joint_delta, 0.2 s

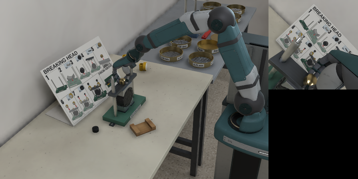R joints 88 18 104 20 -1, 98 -575 177, -1 -1 -100, 6 -100 1, 27, tips 16 24 125, 21 66 125, 4 66 125. Torso joints 546. Base. Camera 1169 220 1013, -69 -47 -56, -53 84 -5

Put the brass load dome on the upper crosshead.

R500501500499500511t500494500i500508500m500508500 B500500500
